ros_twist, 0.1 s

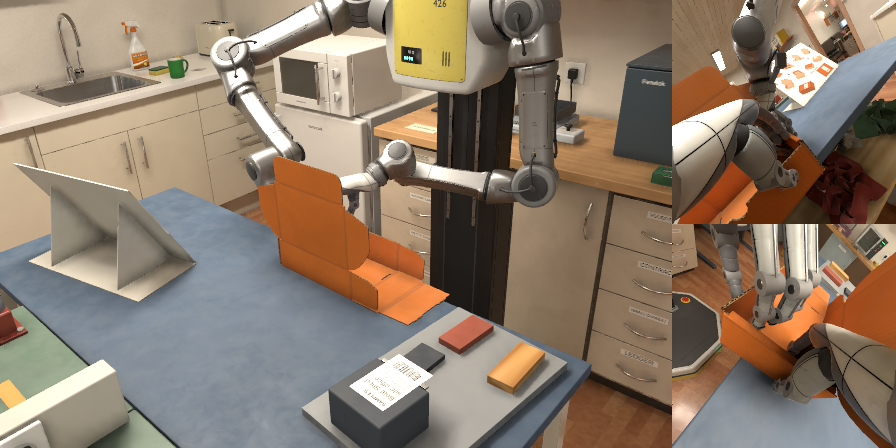R 513 -118 859, 1 -16 -99, -1 99 -16, 7, tips 17 38 134, 24 63 134, 7 60 135, -11 61 131. L 413 -89 918, 39 -19 -90, -81 40 -43, 50, tips 13 -18 134, 25 -83 135, 6 -84 135, -11 -84 131. Base. Camera 1377 886 1592, -63 -63 -45, -68 73 -6

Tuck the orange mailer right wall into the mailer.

right_twist: {linear: {x: 0.000, y: 0.000, z: 0.000}, angular: {x: 0.00, y: 0.00, z: 0.00}}
right_gripper: {position: 0.004}
right_thumb: {thumb_x: 0.000, thumb_y: 0.000, thumb_z: 0.000}
right_index: {index_x: 0.000, index_y: 0.000, index_z: 0.000}
right_middle: {middle_x: 0.000, middle_y: 0.000, middle_z: 0.000}
right_ring: {ring_x: 0.000, ring_y: 0.000, ring_z: 0.000}
left_twist: {linear: {x: 0.012, y: -0.003, z: 0.000}, angular: {x: 0.00, y: 0.00, z: 0.00}}
left_gripper: {position: 0.045}
left_thumb: {thumb_x: 0.000, thumb_y: 0.000, thumb_z: 0.000}
left_index: {index_x: 0.000, index_y: 0.000, index_z: 0.000}
left_middle: {middle_x: 0.000, middle_y: 0.000, middle_z: 0.000}
left_ring: {ring_x: 0.000, ring_y: 0.000, ring_z: 0.000}
cmd_vel: {linear: {x: 0.000, y: 0.000}, angular: {z: 0.00}}
